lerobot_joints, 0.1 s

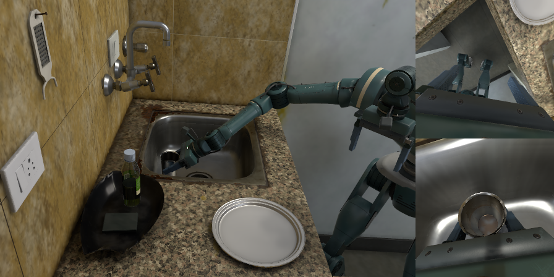R joints 41 69 -63 63 -157 33 -100, 523 -693 755, 57 -57 -59, -70 -71 1, 67. L joints 113 4 -82 92 -66 98 -89, 347 -63 1059, 0 0 -100, 0 -100 0, 110. Torso joints 320. Camera 1224 161 1554, -62 -58 -52, -71 70 7
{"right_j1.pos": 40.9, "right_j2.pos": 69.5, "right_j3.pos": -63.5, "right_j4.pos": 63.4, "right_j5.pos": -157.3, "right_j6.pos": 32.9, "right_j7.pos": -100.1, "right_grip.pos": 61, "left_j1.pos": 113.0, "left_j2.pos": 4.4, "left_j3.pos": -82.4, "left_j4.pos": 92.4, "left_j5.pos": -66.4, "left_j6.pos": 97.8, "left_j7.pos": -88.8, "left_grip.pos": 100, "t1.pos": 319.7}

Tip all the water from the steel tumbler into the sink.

{"right_j1.pos": 41.0, "right_j2.pos": 72.4, "right_j3.pos": -62.7, "right_j4.pos": 68.6, "right_j5.pos": -156.6, "right_j6.pos": 35.8, "right_j7.pos": -98.7, "right_grip.pos": 52, "left_j1.pos": 113.0, "left_j2.pos": 4.5, "left_j3.pos": -82.3, "left_j4.pos": 92.6, "left_j5.pos": -66.4, "left_j6.pos": 97.8, "left_j7.pos": -88.7, "left_grip.pos": 100, "t1.pos": 319.8}
